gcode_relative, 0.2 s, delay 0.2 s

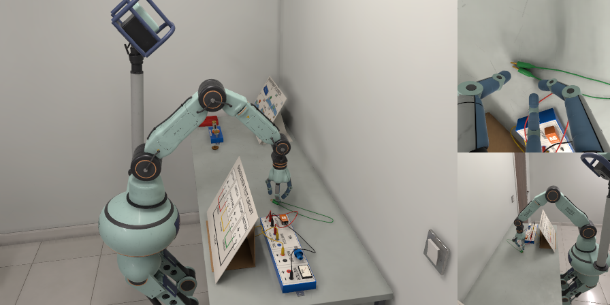R 511 -16 52, 0 0 -100, 57 -82 0, 41, tips 0 -51 147, 15 9 147, -15 9 147. Base. Camera 150 -1453 1054, 9 88 -47, 99 -13 -4

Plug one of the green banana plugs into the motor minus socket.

G91 G1 X0.9 Y0.1 Z-4.6 A0.0 B0.0 C0.5 S40.8
